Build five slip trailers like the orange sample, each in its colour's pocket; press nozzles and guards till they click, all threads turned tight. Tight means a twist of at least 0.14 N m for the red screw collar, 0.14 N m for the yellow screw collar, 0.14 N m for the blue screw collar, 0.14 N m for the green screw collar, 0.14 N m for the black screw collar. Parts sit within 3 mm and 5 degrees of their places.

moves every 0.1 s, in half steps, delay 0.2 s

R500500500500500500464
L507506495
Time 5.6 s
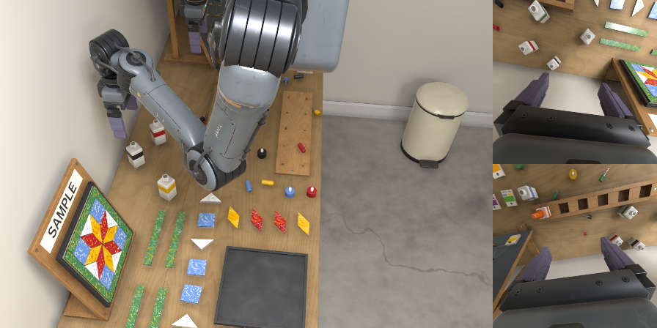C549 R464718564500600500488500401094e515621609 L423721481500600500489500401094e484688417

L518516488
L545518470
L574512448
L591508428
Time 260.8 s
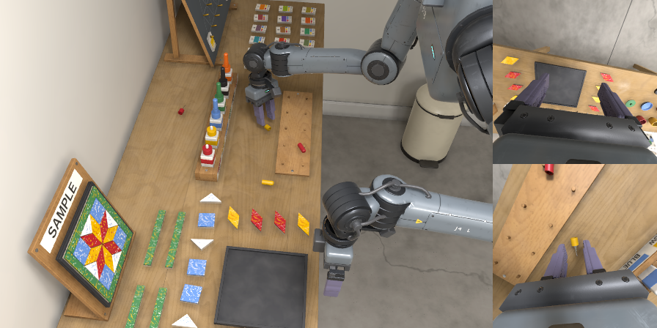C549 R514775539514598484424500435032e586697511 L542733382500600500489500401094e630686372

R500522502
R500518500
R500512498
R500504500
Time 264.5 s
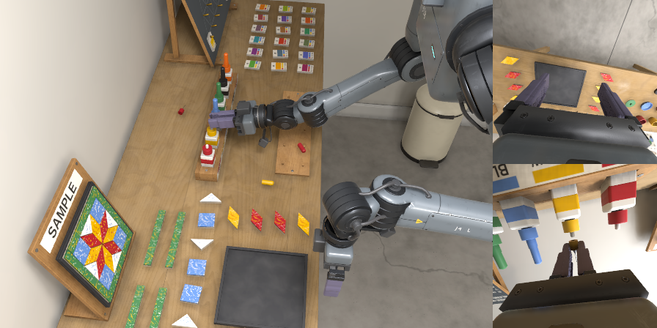C549 R472751514403521511489500401014e605698516 L542733382500600500489500401094e630686372

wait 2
R500504500
R498506500
R498508499
R500508498
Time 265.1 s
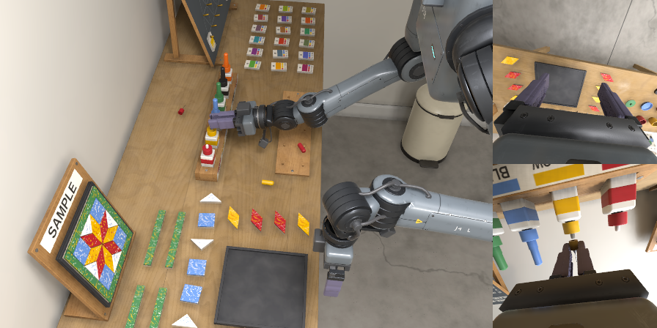C549 R472752514403521511489500401014e605698516 L542733382500600500489500401094e630686372

R500510500
R500510500
hold
R502510500499500496500
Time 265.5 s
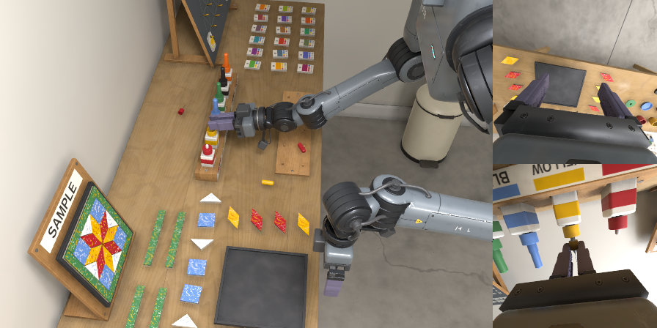C549 R472753514403520511489500401014e604698515 L542733382500600500489500401094e630686372

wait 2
R504514499
R504520499499500496500
R506524499499500494500
R508528498500500492500
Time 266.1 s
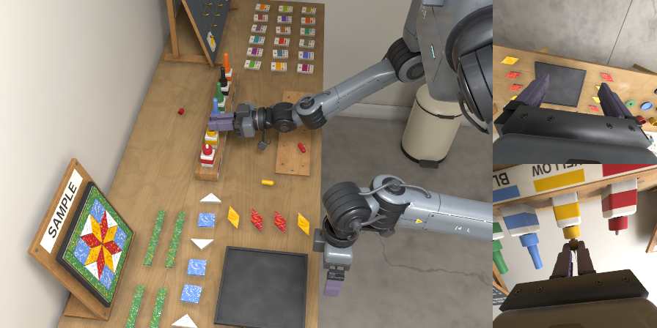C549 R472754514403520511489500401014e603698515 L542733382500600500489500401094e630686372

R508532498500500490500
R510536498499500488500
R510538498
R508532498500500490500
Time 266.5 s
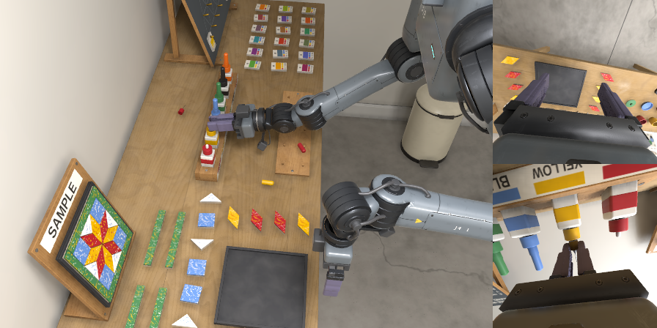C549 R472754514403520511489500401014e603698515 L542733382500600500489500401094e630685372

R510532498
hold
R510522498498500492500
R506514499499500496500
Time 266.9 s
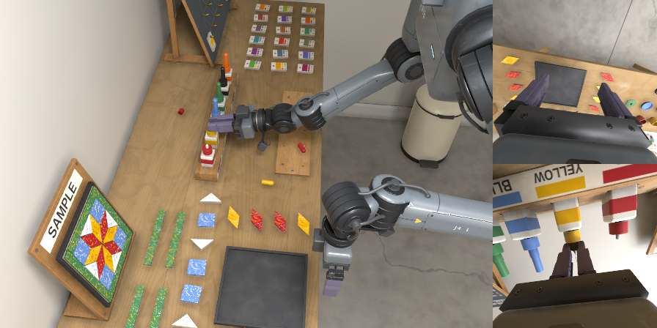C549 R472755514403521511489500401014e603698515 L542733382500600500489500401094e630685372

R504504499
R502498500500500498500
R500496500
hold
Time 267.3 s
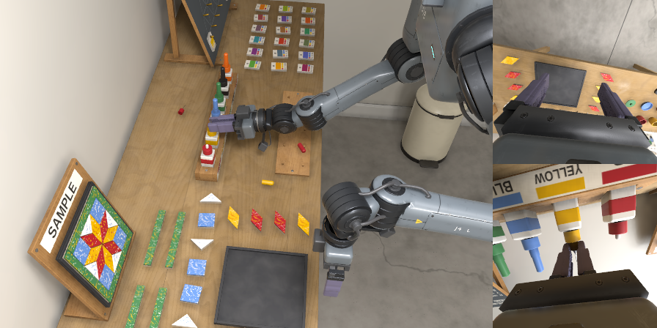C549 R472755514403521511489500401014e603698515 L542733382500600500489500401094e630686372

hold
hold
R500502500500500500518
R500504500
hold
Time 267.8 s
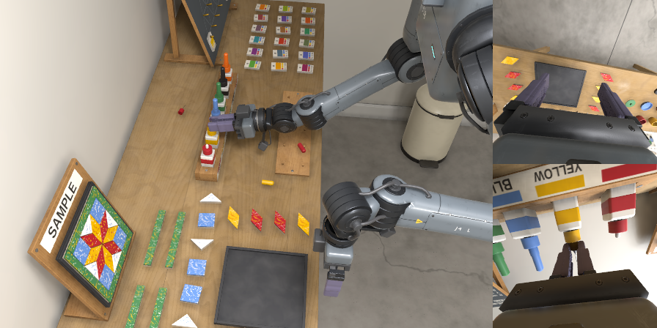C549 R472755514403521511489500401014e603698515 L542733382500600500489500401094e630686372

R504500499
R518492498
R537486491
R559488463502494500500
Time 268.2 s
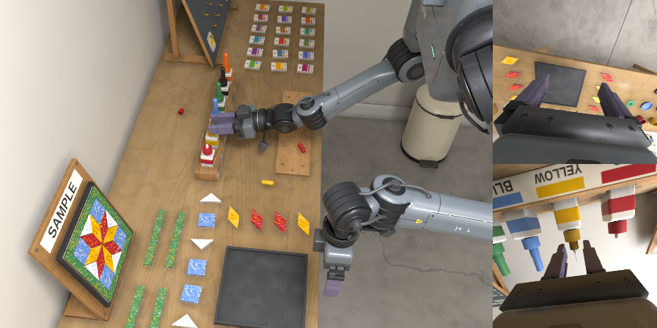C549 R473755514403521511488499401032e603698515 L542733382500600500489500401094e630686372

R570492433501482498500
R563498423501450487500
R554504427504418474500
R547508441512404464500
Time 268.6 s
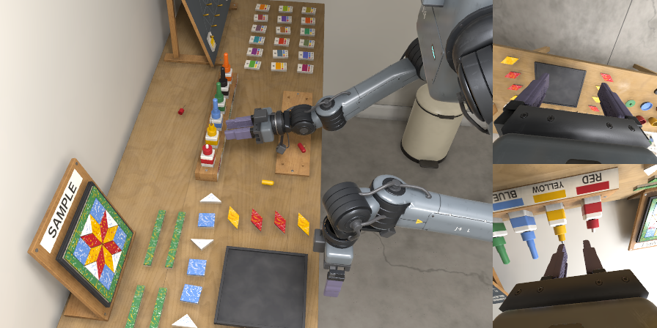C549 R486753503403524500500500400032e616697516 L542733381500600500489500401094e630686372

R547512447519404460500
R547514456529406460500
R545514466538408462500
R542514479546408470500
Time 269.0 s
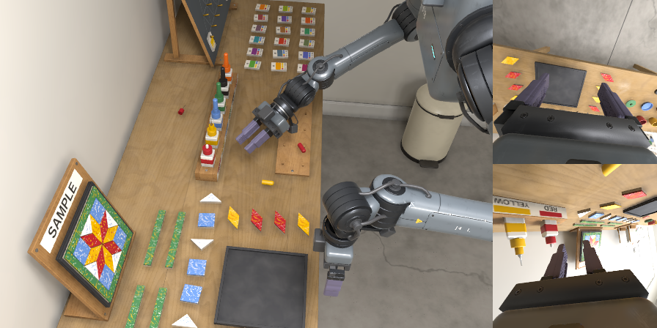C549 R497754490434551445565501424032e611689547 L542733382500600500489500401094e630686372

R539512484550408477500
R536512489554410485500
R531512492556410494500
R526514496555410505500
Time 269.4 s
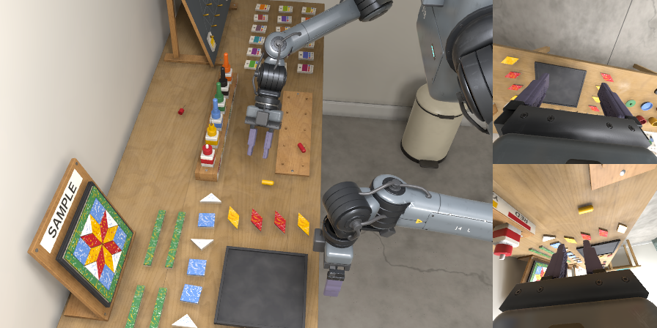C549 R507758484489581442599502483032e582680557 L542733382500600500489500401094e630686372

R520514497553410514500
R514516499551410523500
R510518498545410532500
R507522494536410538500
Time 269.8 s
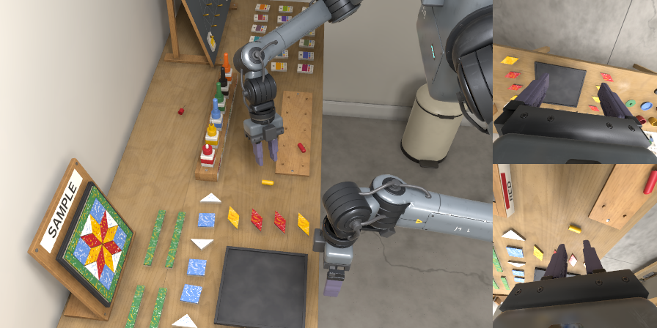C549 R513761483510598481586501550032e558675548 L542733382500600500489500401094e630685372

R504530491528414538500
R500540492517430529500
R499548496506450517500
R498542499502474508500
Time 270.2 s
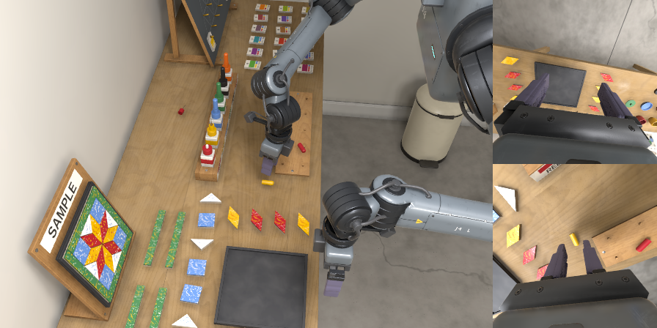C549 R515767482485599505536500593032e554674544 L542733382500600500489500401094e630686372

R498530499
R500516498498500500500
hold
hold
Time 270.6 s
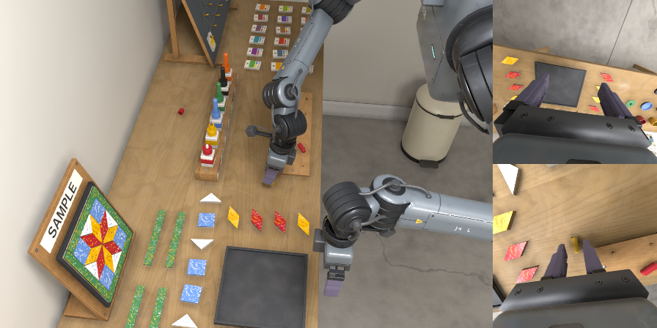C549 R514775481479598504519500598032e553674544 L542733382500600500489500401094e630686372

hold
hold
hold
R498512499
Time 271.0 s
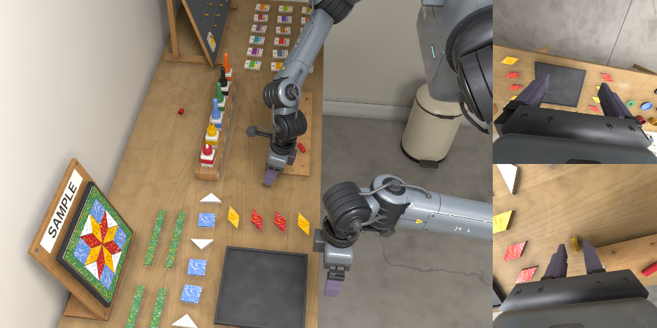C549 R514775481479598504520500598032e554674544 L542733382500600500489500401094e630686372

R497524497500498500500
R500526498
R500522500
R500514500
R500508500
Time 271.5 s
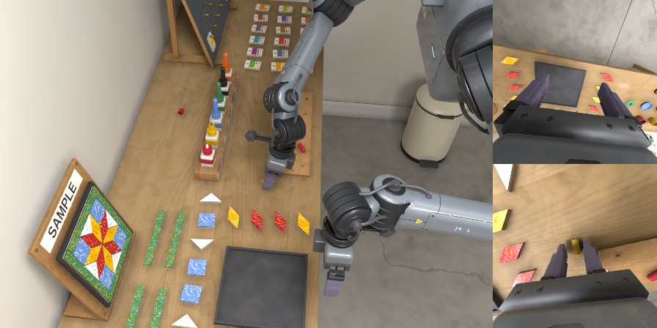C549 R514780481479598504519500598032e553674542 L542733382500600500489500401094e630686372

R500504500
hold
hold
R500500500500500500467
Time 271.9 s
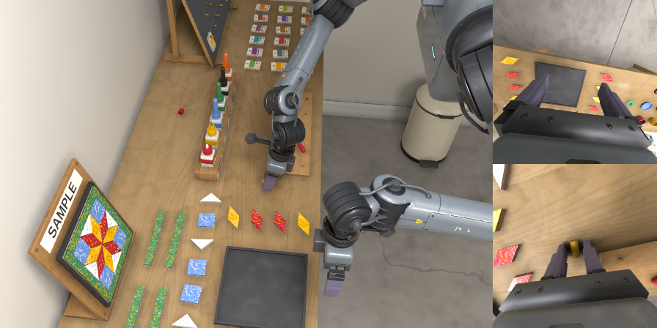C549 R514782481479598504519500598032e553675541 L542733382500600500489500401094e630686372

hold
hold
hold
hold
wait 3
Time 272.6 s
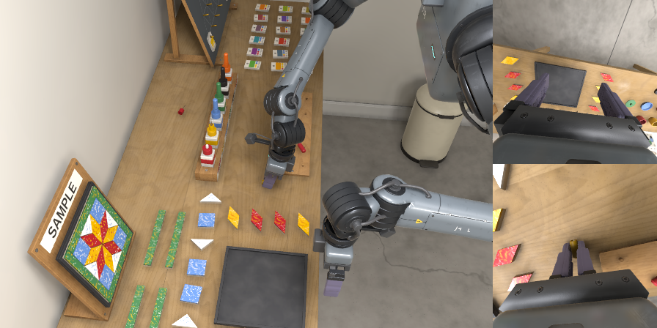C549 R514782481479598504519500598013e553675541 L542733382500600500489500401094e630686372

R500498500
R500480500500508500500
R502458500500520500500
R502428501500536498500
R502406501499550496500
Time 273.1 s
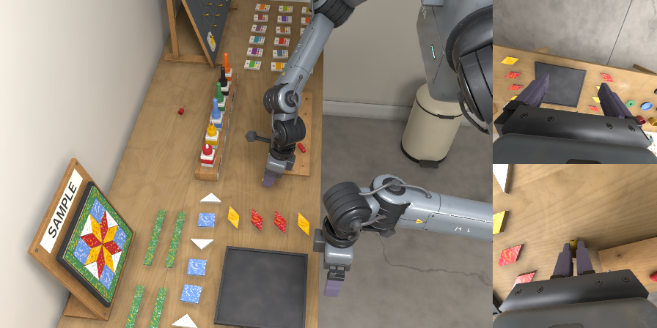C549 R514779481479598505523500597013e554675542 L542733382500600500489500401094e630686372

R500406502499554494500e504512483
R500420502493554489500e481496480
R498428507482562478500e458466506
R491434513467572467500e454438540
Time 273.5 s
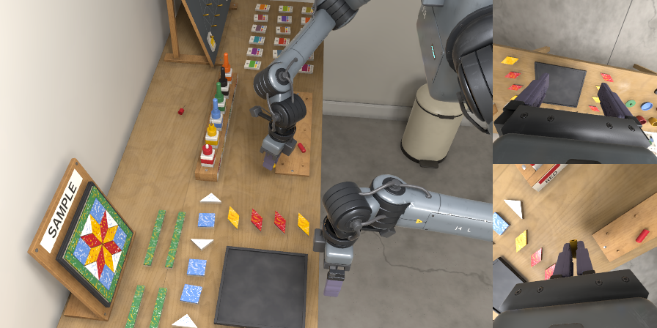C549 R515759481485599508557502582013e556677542 L542733382500600500489500401094e630686372

R475452523452576462500e480428577
R462470528438574466500e517442593
R447482536428570474500e556474585
R434488541422570484500e578502567
